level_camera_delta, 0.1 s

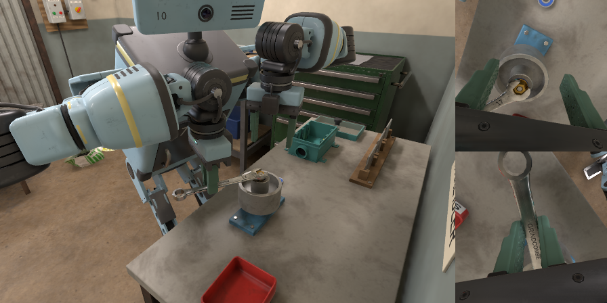R -40 339 449, 0 100 1, -41 -1 91, 17. L 98 286 548, 0 100 0, 92 0 -39, 70. Base. Camera 1323, -1 50 86, 100 1 0

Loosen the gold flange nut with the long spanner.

R510500486499484499483 L501500500 B500500500
